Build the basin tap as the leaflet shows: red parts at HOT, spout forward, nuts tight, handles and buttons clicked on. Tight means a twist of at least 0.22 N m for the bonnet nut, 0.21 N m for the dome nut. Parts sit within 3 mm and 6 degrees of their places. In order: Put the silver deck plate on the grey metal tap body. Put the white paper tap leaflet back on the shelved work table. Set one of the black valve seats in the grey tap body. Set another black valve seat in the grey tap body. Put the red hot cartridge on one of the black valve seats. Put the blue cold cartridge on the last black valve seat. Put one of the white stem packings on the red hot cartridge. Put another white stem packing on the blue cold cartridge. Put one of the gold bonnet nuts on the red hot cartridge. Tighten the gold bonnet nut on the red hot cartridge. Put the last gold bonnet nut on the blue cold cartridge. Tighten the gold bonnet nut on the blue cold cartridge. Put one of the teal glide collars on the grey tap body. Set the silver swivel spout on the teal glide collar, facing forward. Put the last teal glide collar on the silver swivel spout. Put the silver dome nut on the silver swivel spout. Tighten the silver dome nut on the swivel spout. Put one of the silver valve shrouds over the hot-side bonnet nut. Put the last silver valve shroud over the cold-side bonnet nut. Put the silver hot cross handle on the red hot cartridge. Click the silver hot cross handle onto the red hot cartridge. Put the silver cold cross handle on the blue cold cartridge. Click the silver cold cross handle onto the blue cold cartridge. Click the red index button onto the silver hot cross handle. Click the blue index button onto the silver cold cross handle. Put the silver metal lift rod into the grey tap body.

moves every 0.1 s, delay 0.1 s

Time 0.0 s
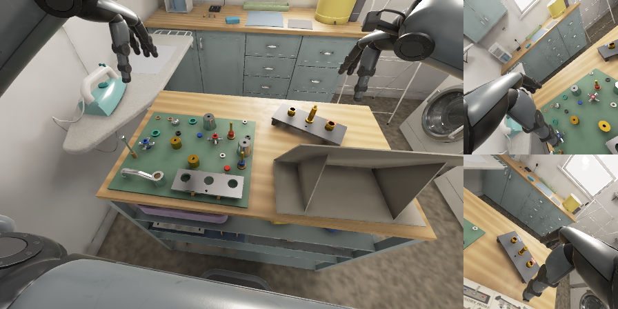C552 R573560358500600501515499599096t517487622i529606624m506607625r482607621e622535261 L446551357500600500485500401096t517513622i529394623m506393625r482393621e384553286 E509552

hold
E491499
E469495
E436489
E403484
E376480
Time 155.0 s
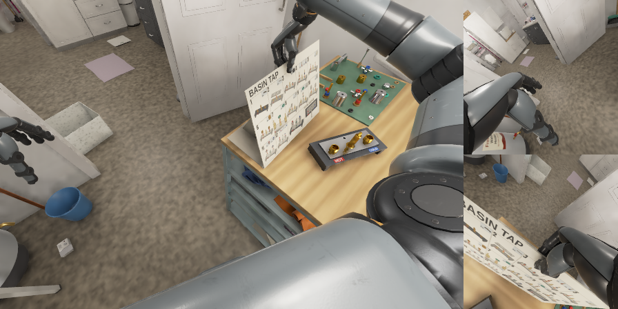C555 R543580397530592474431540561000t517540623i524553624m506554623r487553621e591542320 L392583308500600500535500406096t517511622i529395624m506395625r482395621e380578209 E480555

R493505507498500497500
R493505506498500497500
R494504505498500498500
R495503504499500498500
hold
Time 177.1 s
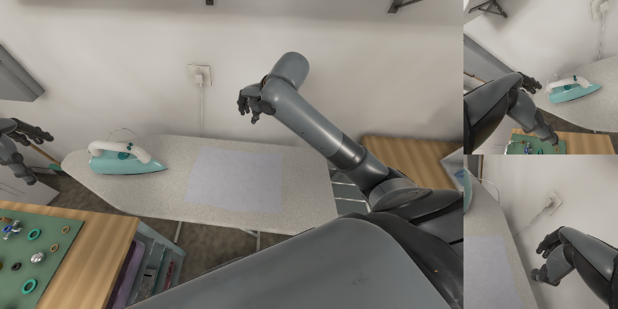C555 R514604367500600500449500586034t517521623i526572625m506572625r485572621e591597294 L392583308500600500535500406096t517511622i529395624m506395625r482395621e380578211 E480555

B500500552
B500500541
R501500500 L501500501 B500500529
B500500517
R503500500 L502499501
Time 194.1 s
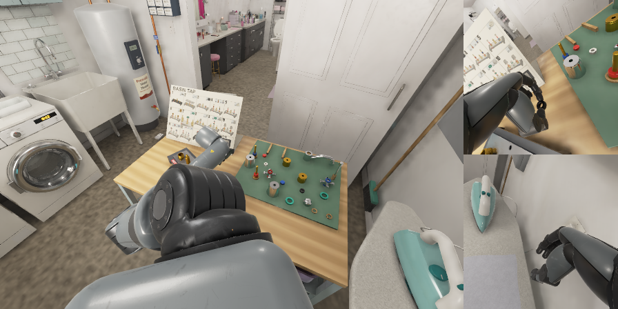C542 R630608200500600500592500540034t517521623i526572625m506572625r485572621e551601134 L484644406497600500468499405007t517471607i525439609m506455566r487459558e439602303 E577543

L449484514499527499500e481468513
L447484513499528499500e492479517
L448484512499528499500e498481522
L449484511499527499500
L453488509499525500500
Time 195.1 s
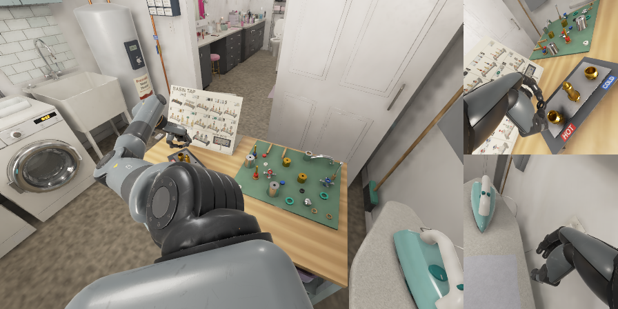C542 R630608200500600500592500540034t517521623i526572625m506572625r485572621e551601134 L437637417496600499408496460007t517471607i525439609m506455566r487459558e435579326 E577543

L499521500500500501500
L500515500
L500507500
hold
hold
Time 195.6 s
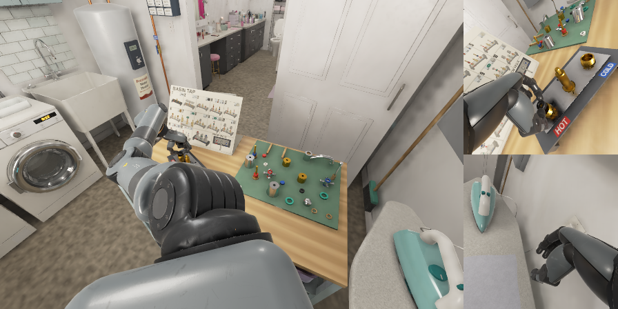C542 R630608200500600500592500540034t517521623i526572625m506572625r485572621e550601134 L436646417495600499408495461007t517471607i525439609m506455566r487459558e439582328 E577543

hold
hold
hold
L499501500
hold
hold
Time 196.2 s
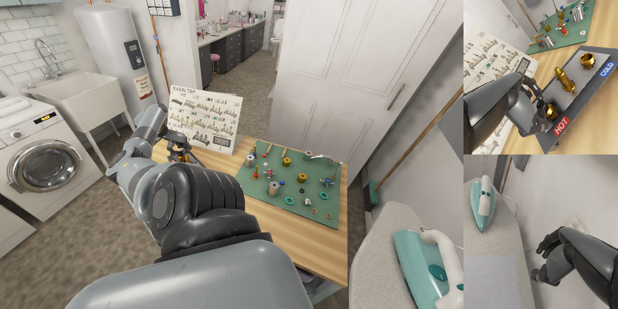C542 R630608200500600500592500540034t517521623i526572625m506572625r485572621e551601134 L436646417495600499408495461007t517471607i525439609m506455566r487459558e439582328 E577543

hold
L499500501501500502500
L499501501501500503500
L499501501
hold
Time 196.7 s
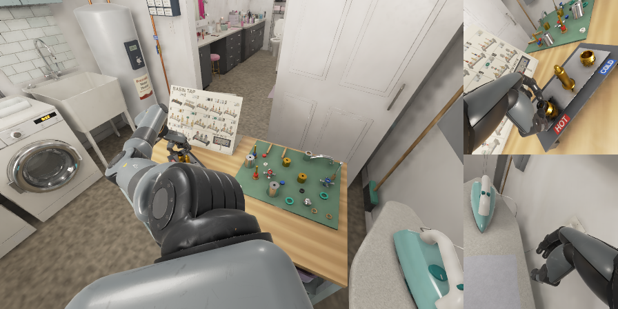C542 R630608200500600500592500540034t517521623i526572625m506572625r485572621e551601134 L435646417492600500408493461007t517471607i525439609m506455566r487459558e438582328 E577543

L500500500
hold
hold
L500501499501500500500
L500503499
L500503499501500501500
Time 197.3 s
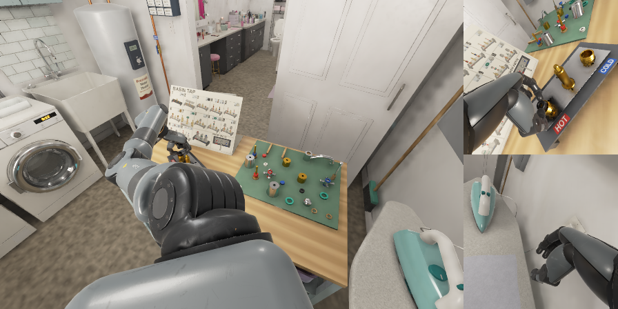C542 R630608200500600500592500540034t517521623i526572625m506572625r485572621e550601134 L435647417492600501408493461007t517471607i525439609m506455566r487459558e438582328 E577543

L500503500
hold
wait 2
Lt501498499i500501500
Lt500499500i500501500
Lt500501500i500499500
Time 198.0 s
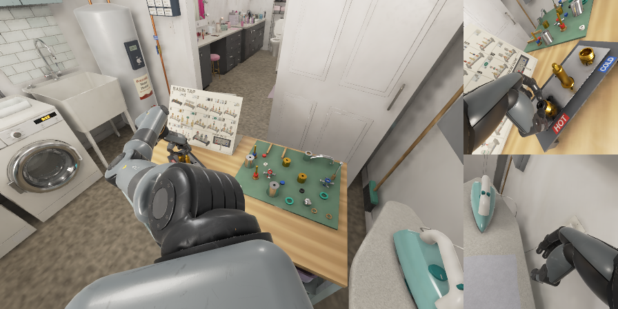C542 R630608201500600500592500540034t517521623i526572625m506572625r485572621e551601134 L435647418492600501408493461007t517471607i525439608m506455566r487459558e438582327 E577543

Lt500502500i500498500
Lt500503500i500497500
Lt500503500i500496500
Lt501506501i501491501m500501503r500501503
Lt501503500i501491501m500500505r500501505
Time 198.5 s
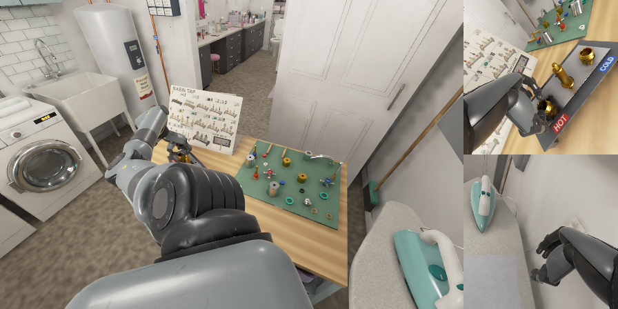C542 R630608200500600500592500540034t517521623i526572625m506572625r485572621e551601134 L435648417492600501408493461012t516475608i526436608m506455566r487459558e438582327 E577543

Li501493501m500501507r500501506
Li500499500m500500506r500500505
Lr500500504
Lm500500502
L500498500i500501500m500500501
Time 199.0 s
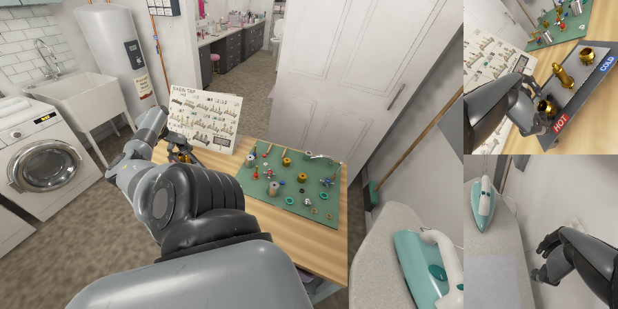C542 R630608200500600500592500540034t517521623i526572625m506572625r485572621e551601134 L435648417492600501408493461018t517477608i526429609m506456574r487460566e438583327 E577543

L500496500m500500501
L500493500
L500490500
L500491500
hold
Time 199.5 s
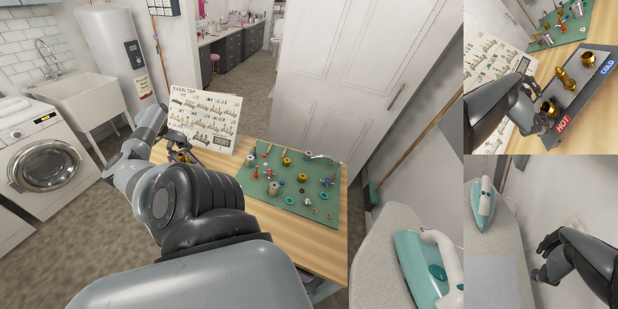C542 R630608200500600500592500540034t517521623i526572625m506572625r485572621e551601134 L435644418492600502408493461017t517477607i526430609m506456575r487460567e437582326 E577543

L500499500
hold
hold
L500493500
L502486499
L514482495500503500500
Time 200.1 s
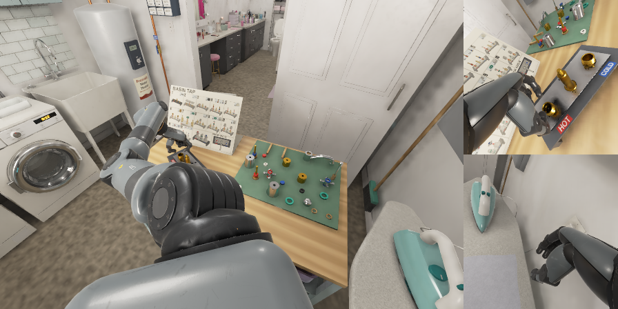C542 R630608200500600500592500540034t517521623i526572625m506572625r485572621e551601134 L435642418491600501408493461017t517477607i526430609m506456575r487460567e437581326 E577543

L529483490500506499500
L543489486500509499500e492504486
L553496483499512499500e495504489
L557499482499513499500
L557500482499513499500
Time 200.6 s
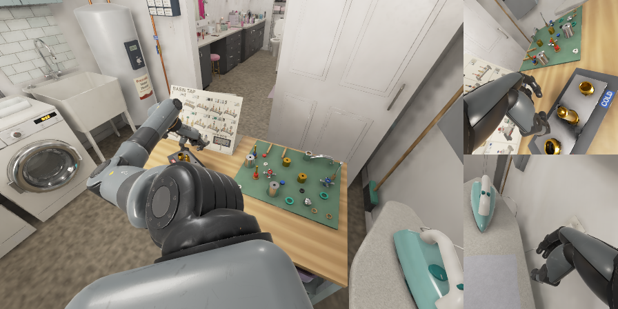C542 R630608201500600500592500540034t517521623i526572625m506572625r485572621e551601134 L453636412492600502404493473017t517477607i526430609m506456575r487460567e433582320 E577543

L557500482499513499500
L558500482499513499500
L558500482499513499500
L558500482500513499500
L558499482500513499500
